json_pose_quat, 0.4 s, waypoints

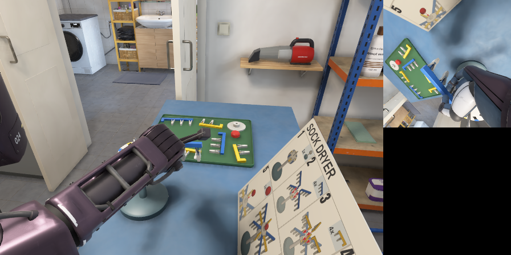R 467 -178 207, 29 95 -7, 3 -8 -100, 3, tips 14 28 90, 16 49 91, 6 38 54, -8 36 48, -18 35 44. Base. Camera 325 -667 556, 31 80 -52, 93 -37 -1
{"arm": {"position": [0.467, -0.178, 0.207], "rotation": [0.673, -0.724, 0.092, -0.118], "gripper": 0.003, "thumb": [0.014, 0.028, 0.090], "index": [0.016, 0.049, 0.091], "middle": [0.006, 0.038, 0.054], "ring": [-0.008, 0.036, 0.048], "little": [-0.018, 0.035, 0.044]}, "base": [0.000, 0.000, 0.000]}

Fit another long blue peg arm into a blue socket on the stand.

{"arm": {"position": [0.467, -0.178, 0.197], "rotation": [0.674, -0.724, 0.092, -0.117], "gripper": 0.000, "thumb": [0.014, 0.032, 0.089], "index": [0.016, 0.044, 0.089], "little": [-0.018, 0.034, 0.043]}}
